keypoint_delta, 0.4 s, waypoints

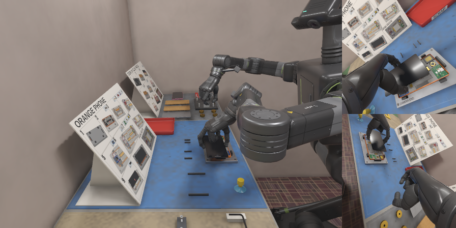R 177 364 1021, 0 100 0, -74 0 -67, 15, tips 17 26 107, 17 68 108, 6 44 74, -10 40 66, -21 39 59. L 147 424 736, 0 100 0, 100 0 -4, 70, tips 15 -4 125, 24 -89 125, 7 -90 125, -10 -42 56, -22 -42 51. Base. Camera 470, -2 37 93, 100 5 0

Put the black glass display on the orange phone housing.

R500499500503501503497501497t500500500i499500501m500500500r500500500l500500500 L517507536486499500515500500t501484500i500509500m500506499r500500500l500500500 B500500500
